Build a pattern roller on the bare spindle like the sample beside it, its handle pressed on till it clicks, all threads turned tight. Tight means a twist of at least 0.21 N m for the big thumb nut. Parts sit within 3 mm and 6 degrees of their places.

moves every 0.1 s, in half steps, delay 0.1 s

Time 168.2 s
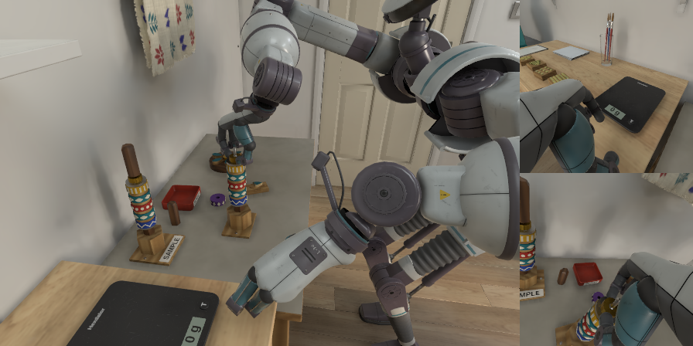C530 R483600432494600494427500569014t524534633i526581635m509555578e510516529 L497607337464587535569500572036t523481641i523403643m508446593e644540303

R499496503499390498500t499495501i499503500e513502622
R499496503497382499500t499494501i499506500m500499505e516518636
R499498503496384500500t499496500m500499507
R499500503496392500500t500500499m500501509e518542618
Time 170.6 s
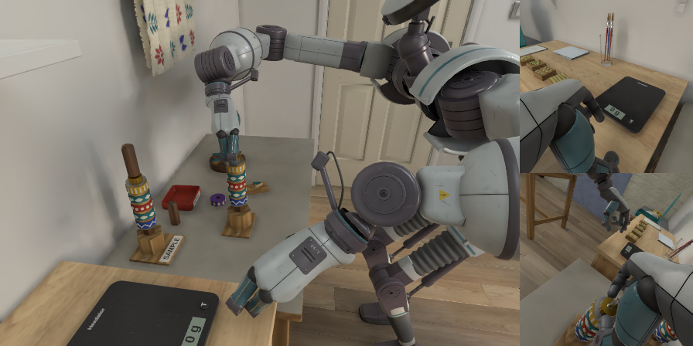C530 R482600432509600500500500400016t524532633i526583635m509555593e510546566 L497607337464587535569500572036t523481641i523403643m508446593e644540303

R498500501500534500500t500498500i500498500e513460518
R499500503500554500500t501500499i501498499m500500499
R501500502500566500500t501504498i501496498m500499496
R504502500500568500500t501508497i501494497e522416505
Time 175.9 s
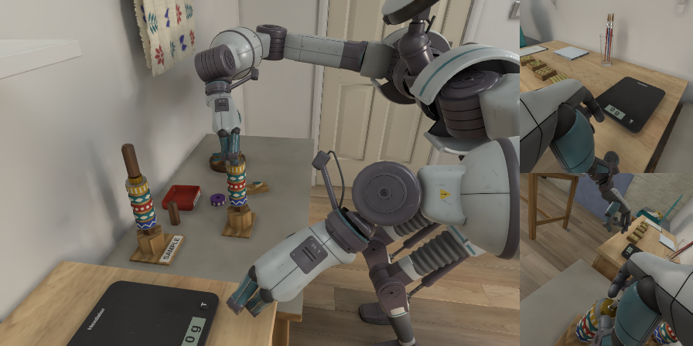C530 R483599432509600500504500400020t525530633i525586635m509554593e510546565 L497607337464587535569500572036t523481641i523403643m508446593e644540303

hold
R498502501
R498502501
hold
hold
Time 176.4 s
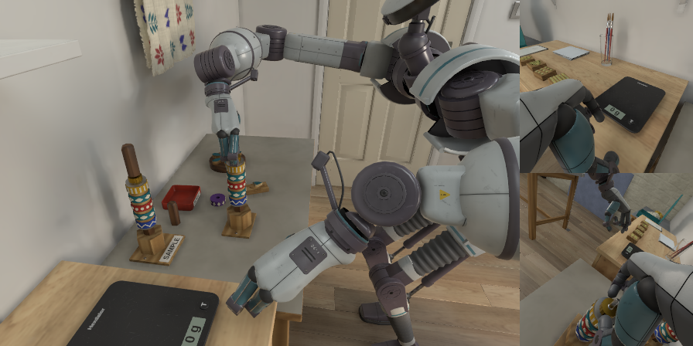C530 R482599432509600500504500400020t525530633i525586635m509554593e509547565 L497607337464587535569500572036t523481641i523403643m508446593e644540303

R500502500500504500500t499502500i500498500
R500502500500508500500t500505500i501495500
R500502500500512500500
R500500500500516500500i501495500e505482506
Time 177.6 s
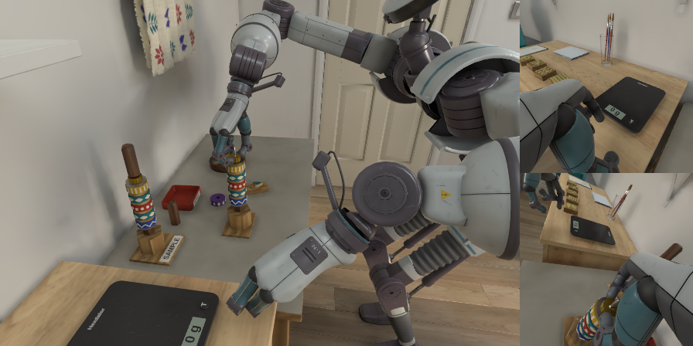C530 R483600432507600494429501430013t524534633i526580635m509554586e514530569 L497607337464587535569500572036t523481641i523403643m508446593e644540303

R501504502501588502500m500500496e472544456
R503504501503598501500m500500496
R504504498503606501500e474476402
R504504498504612500500m500501497e474466380
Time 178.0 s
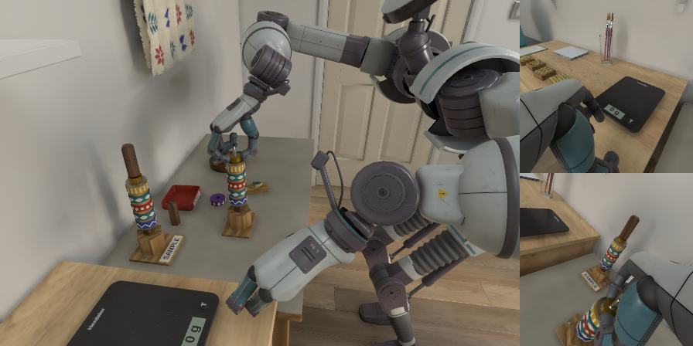C530 R483600433502599490401501488012t524534633i526580635m509554582e509534558 L497607337464587535569500572036t523481641i523403643m508446593e644540303

R502504499504616500500
R504504498504618500500e488452362
R504502498505616497500e509414354
R505502497506602499500e524398367
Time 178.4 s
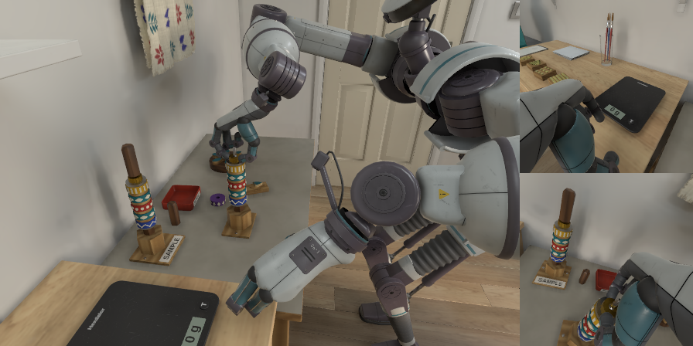C530 R482600433495599491422501562013t524534633i526580635m509555580e507524533 L497607337465587535569500572036t523481641i523403643m508446593e643540303

R505502497506564499500e520434415
hold
hold
hold
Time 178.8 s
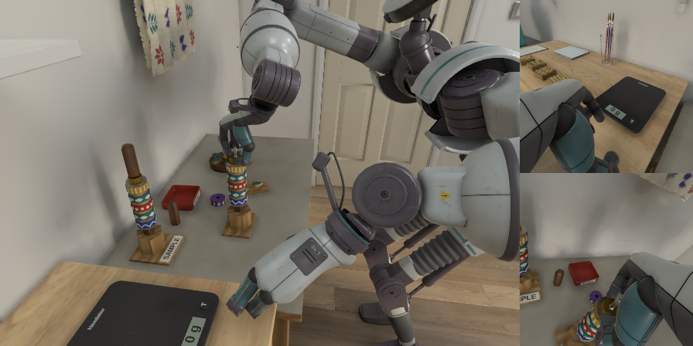C530 R483600433492600495442499581013t524534633i526580635m509555580e510515522 L497607337464587535569500572036t523481641i523403643m508446593e644539303

hold
R501502497499494498500t501505498i501495498
R499504498499486498500t500501500i500499500
R500504500499462498500t500499500i500501500
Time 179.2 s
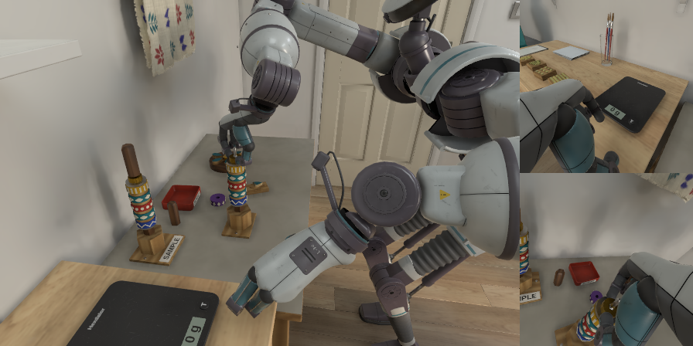C530 R482600432493600495439500579013t525534633i526581635m509555580e510515523 L497607337464587535569500572036t523481641i523403643m508446593e644539303

R500502500499438498500e505492557
R500502500499410498500t500498500i500501500
R500500500499392498500t499498500i500501500e511504617
R501500502499382498500t499495500i499504500e514516633
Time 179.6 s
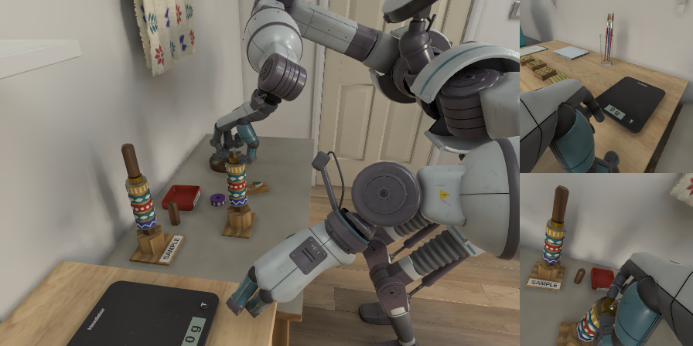C530 R482600432497600492406500535016t525532633i526582635m509555580e511515538 L497607337464587535569500572036t523481641i523403643m508446593e644539303

R499500503497380499500t499495500i499505500
R499500503497390499500t500498500e516540618
R498500501497400499500t500501500e519526593
R499500498497410499500i500501501e518518571
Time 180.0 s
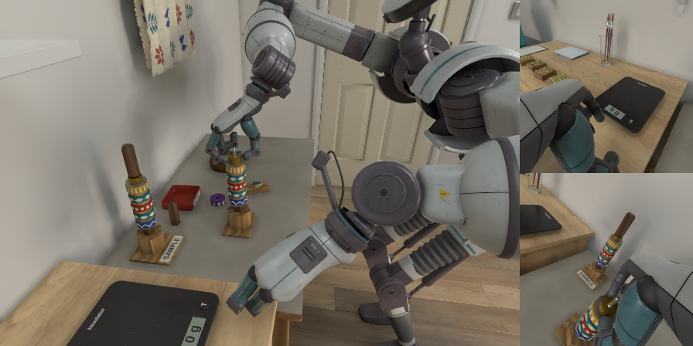C530 R483600432504600494408501462022t524529633i525587634m509555580e514520560 L497607337464587535569500572036t523481641i523403643m508446593e644539303

R499500498497418499500
R500500500497424499500m500500501e504534542
R498500501497428499500
R498502501496430497500
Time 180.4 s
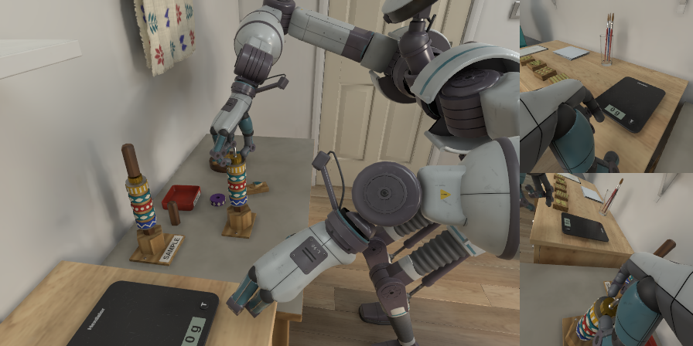C530 R483600432506600496440501420021t524530633i525587635m509555580e515525568 L497607337464587535569500572036t523481641i523403643m508446593e644539303

R497502499496430497500m500499503
R497502499499428498500i500499500m500499504
R499502498499424498500e474580483
R501500497499430498500m500500503
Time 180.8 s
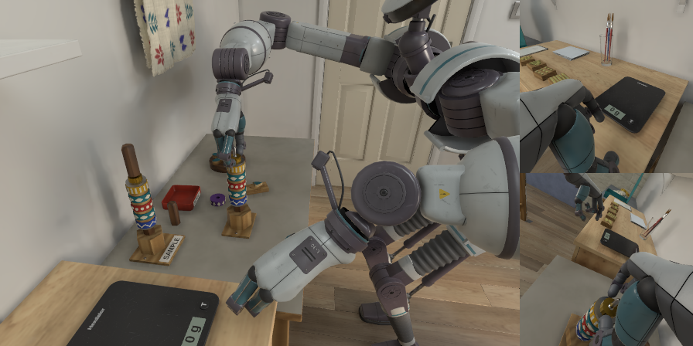C530 R483600432508600499484500401020t524530633i525587635m509554584e512540568 L497607337464587535569500572036t523481641i523403643m508446593e644540303

R501500497499454498500
Rm500500502
Rm500500503
R501500502m500500505
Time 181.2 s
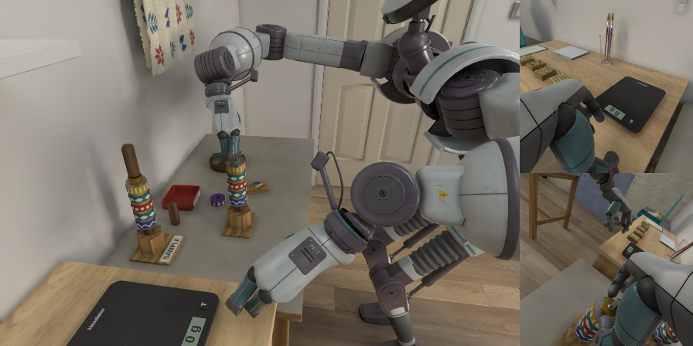C530 R483600432509600500505500400020t524530633i525586635m509554587e510546565 L497607337464587535569500572036t523481641i523403643m508446593e644540303

Rm500500505
hold
Rt500502500i500498500m500500503
R500502500500506500500t500505500i500495500
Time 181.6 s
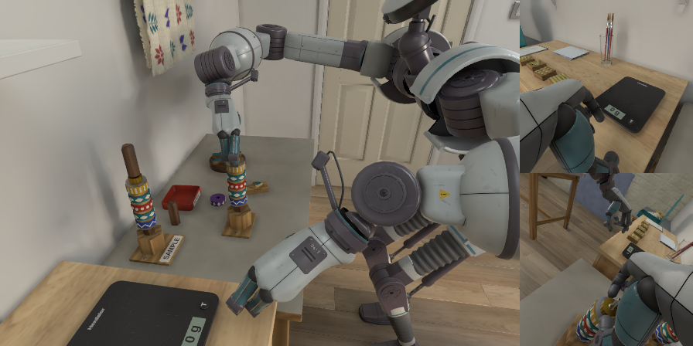C530 R483600432509600500504500400019t524530633i525586635m509554592e510546565 L497607337464587535569500572036t523481641i523403643m508446593e644540303

R500504500500510500500i501495500
R500504500500512500500t500502500i501495500
R500502500500518500500t500497500i500500501
R500502500500536500500t501506497i501493497m500500498e513454514
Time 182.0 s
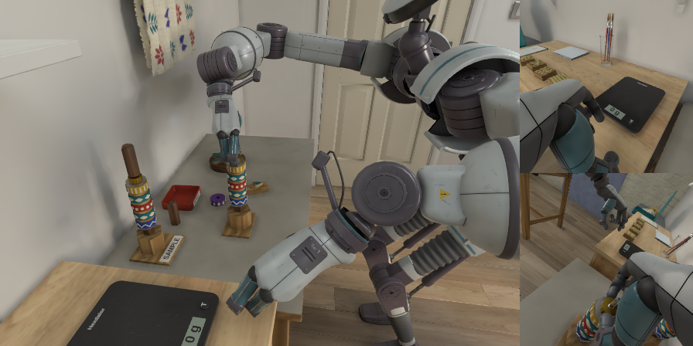C530 R483600432509600500496500400014t524533633i526581635m509554593e510544567 L497607337464587535569500572036t523481641i523403643m508446593e644540303

R501502502500556500500t502515495i502487494m500499496
R501502502500566500500t502520492i503482491
R503502501500568500500t502519493m500500496
R501502502501568502500t503520492i504480491m500500496e516432492
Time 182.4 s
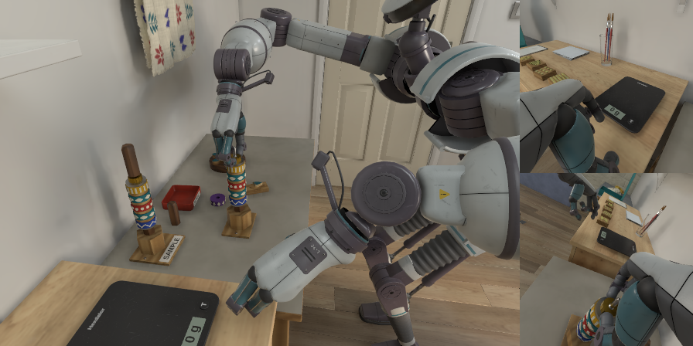C530 R483600432509600496456500410012t524535633i526580634m509553589e514530569 L497607337464587535569500572036t523481641i523403643m508446593e644540303

R500502500501568502500m500500496
R500502500501570502500t502520492m500500496
R502502499502576499500
R502504499502582499500m500500496
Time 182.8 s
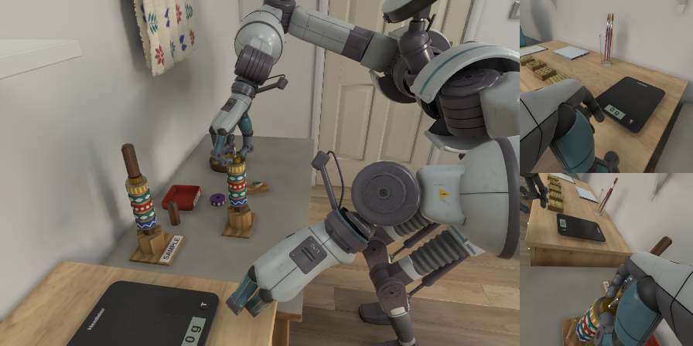C530 R483600432506600492420500441011t524535633i528580635m509554584e516521565 L497607337464587535569500572036t523481641i523403643m508446593e644539303

R502504499502588499500e490462427
R504504498504598500500t503520491m500501497
R502504499504608500500e485458379
R501504497504616500500e485466365
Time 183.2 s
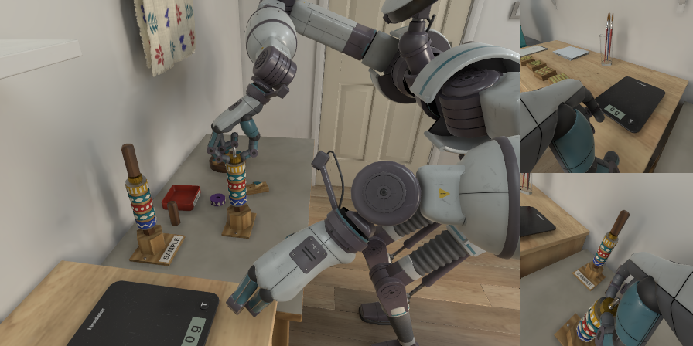C530 R483600432500600490400500502012t523535633i528580635m509554580e513514549 L497607337464587535569500572036t523481641i523403643m508446593e644540303

R501504497504620498500m500501498e487478360
R501502497504620498500
R502502499504610498500e491506383
R502502499504572498500
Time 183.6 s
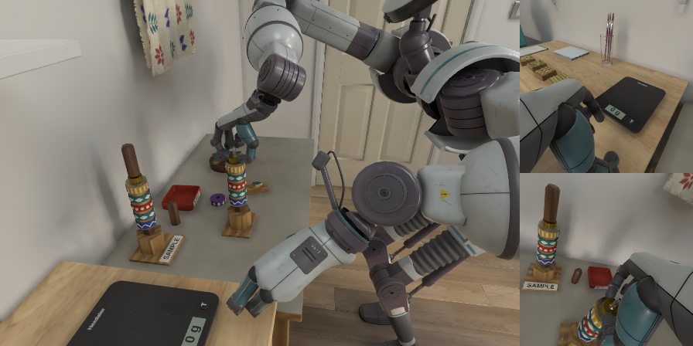C530 R482600432493600493431501573012t521535633i528580635m509555579e511512525 L497607337465587535569500572036t523481641i523403643m508446593e644539303

Rt507520491
R503502501
hold
hold
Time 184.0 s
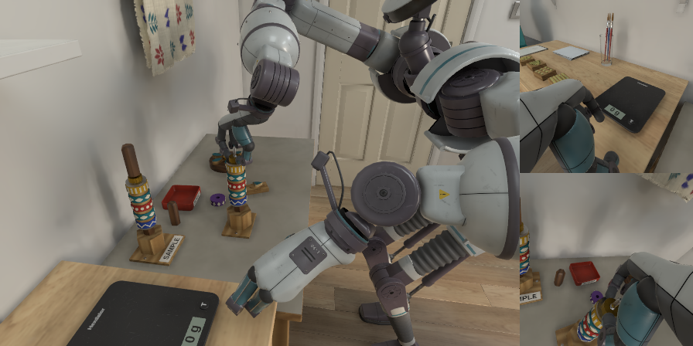C530 R482600432493600495441500581012t521535633i528580636m509555578e511512521 L497607337464587535569500572036t523481641i523403643m508446593e644539303

R502504499499496498500t504510496i500489495
R500504500500490500500t499500500i500499500
R500504500500488500500t499499500i500501500
R500504500499484498500
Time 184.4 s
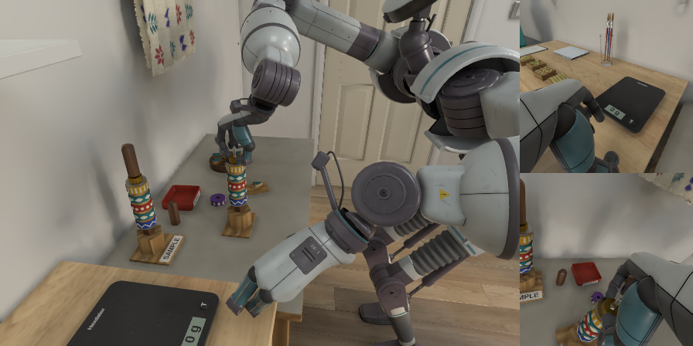C530 R482600432493600495436499577013t520535633i528581636m509555578e511512522 L497607337464587535569500572036t523481641i523403643m508446593e644539303

R500502500499462498500t500498500i500501500
R501502502499434498500i500501500e505494566
R501500502499406498500t500495500i500505500
R502500504497388499500t500494501i500505501e512506625
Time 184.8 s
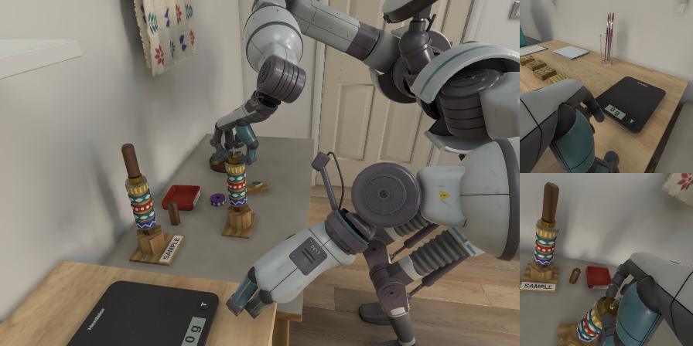C530 R482600432496600493411500546016t520532633i528583635m509555578e512511533 L497607337464587535570500572036t523481641i523403643m508446593e644539303

R501500502497382499500t500496500i500505500
R501500502497384499500t500499500i500503501e515534630
R498500501497394499500t500502500
R498500501497406499500e517526587
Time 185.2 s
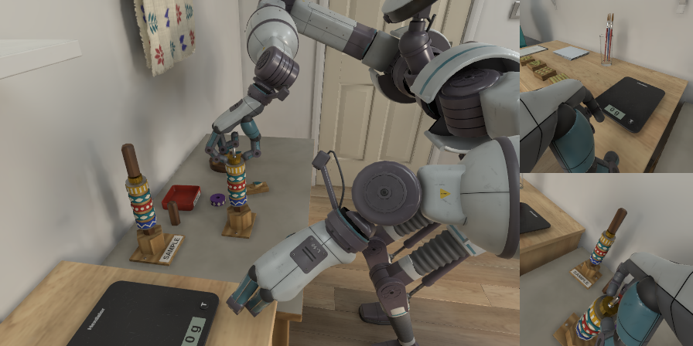C530 R483600432503600493404501471022t520529633i528587635m509555578e514516557 L497607337464587535569500572036t523481641i523403643m508446593e644539303

R497500499497414499500e515520564
R499500498497422499500i500500501
R499500498496428497500t501500500i499499500m500499504e501538539
R498500501496432497500t502500500i498499499m500500507
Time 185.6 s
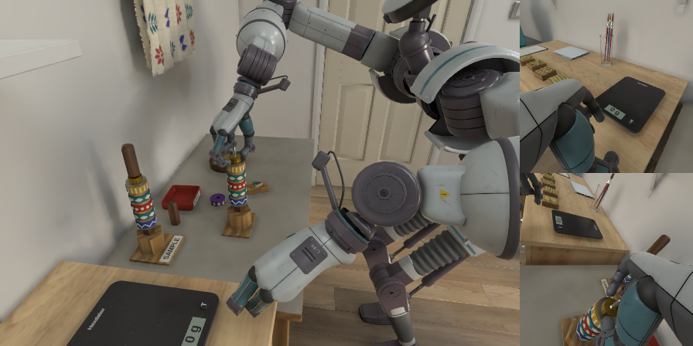C530 R483600432506600496433501426021t521530633i528588636m509555579e516521566 L497607337464587535569500572036t523481641i523403643m508446593e644540303

R498500501497432499500t503500500m500500507
R498500501497434499500m500500507
R499500498497440499500i499500500m500499506e482572504
R499500498499462498500m500499505
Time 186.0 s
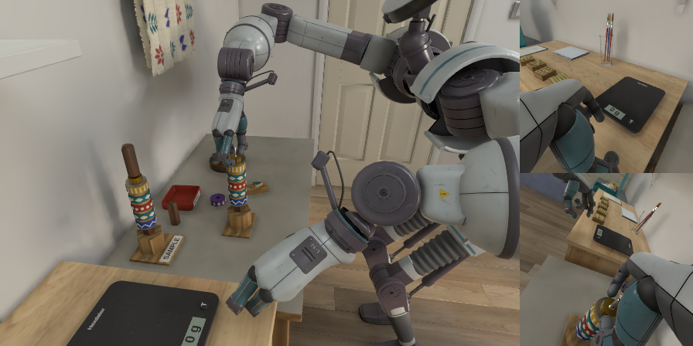C530 R483600432508600498472500404020t523530633i526587635m509554589e513534569 L497607337464587535569500572036t523481641i523403643m508446593e644539303

R499500498499484498500m500500503
hold
Rm500500501
Rm500500501
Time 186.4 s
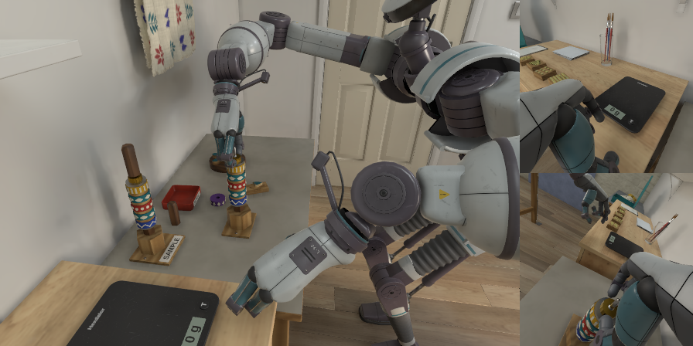C530 R483600432509600498478500402020t523530633i525587635m509554592e512536568 L497607337464587535569500572036t523481641i523403643m508446593e644539303

hold
R500500500
R501498502
hold
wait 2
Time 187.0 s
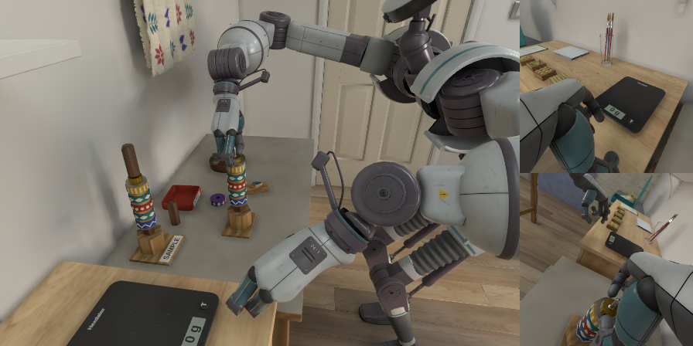C530 R483600432509600498478500402020t523530633i525587635m509554592e513536569 L497607337464587535569500572036t523481641i523403643m508446593e644539303

R500502500500504500500t501502500i500498500
R502504499500510500500t501505500i500495500
R502502499500512500500
R500502500500516500500t500501500i500495500
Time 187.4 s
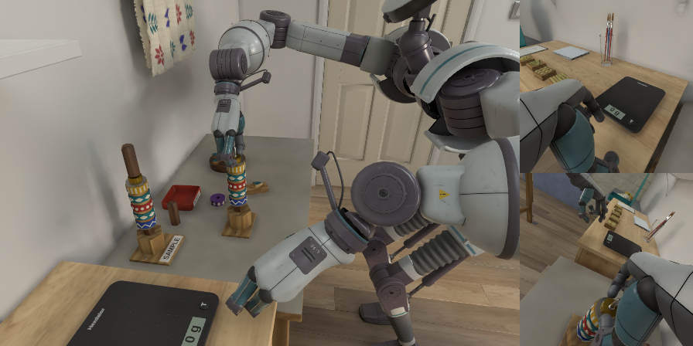C530 R483600432509600498473500404015t524533633i525584635m509554592e513535569 L497607337464587535569500572036t523481641i523403643m508446593e644539303

R498502501500530500500i500498499e512452497
R498502501500548500500t501506497i501493497m500500498
R503502501501560502500t502514495i502487494m500499496
R503500501501564502500t502519493i503483492e506468490
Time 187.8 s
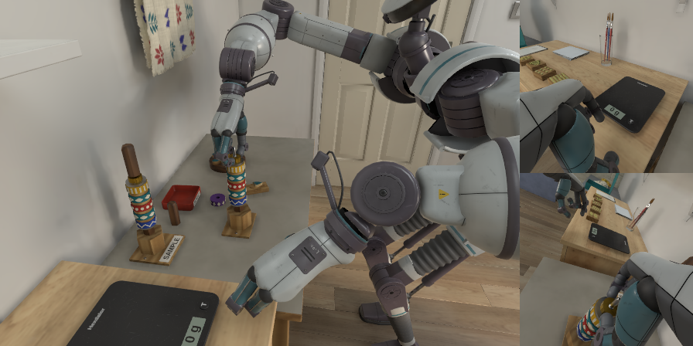C530 R483600432508600495447500415012t524535632i526581634m509554590e516523568 L497607337464587535569500572036t523481641i523403643m508446593e644540303

R503500501503568501500m500500496e489520492
R501502502502578499500t505519492i504481491m500500496e473566486
R499502503501586502500i504480491m500500496e468570469
R501502502503596501500m500500496
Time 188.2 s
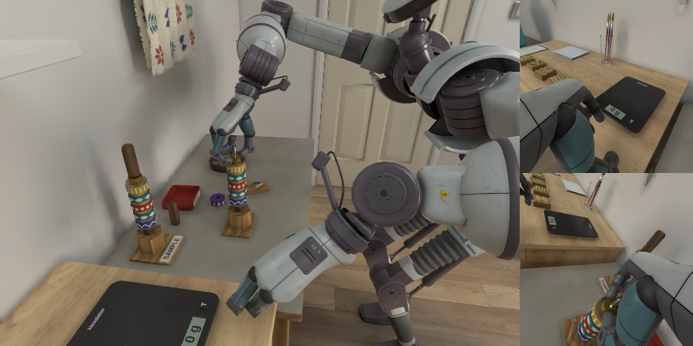C530 R483600432505600492412501452011t521536632i528581634m509554585e512532566 L497607337465587535569500572036t523481641i523403643m508446593e644540303

R500502500503604501500m500500496
R502502499503584501500
R500502500504546500500m500501497
hold
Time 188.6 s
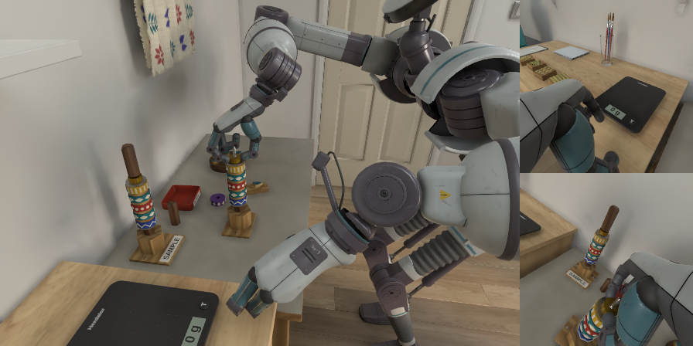C530 R483600432499600490400500503011t519536632i528581635m509554581e508531553 L497607337464587535569499572036t523481641i523403643m508446593e644539303

R500502504
R500502504502502499500t508519492m500501498
R501502502
hold
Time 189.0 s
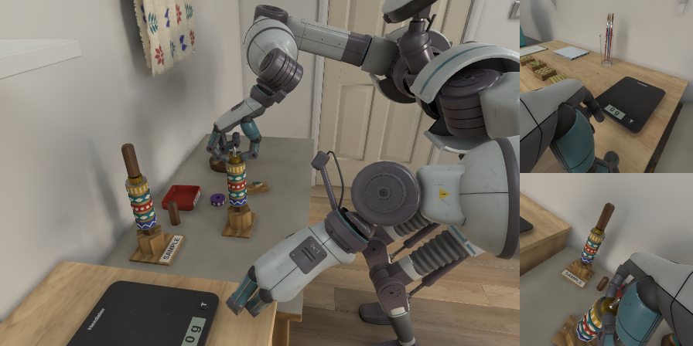C530 R483600432499600491400499504012t522536632i528581635m509556579e508530552 L497607337464587535569500572036t523481641i523403643m508446593e644539303

hold
R500502500501520497500
R500500500499546498500e491492449
R502500499500546500500
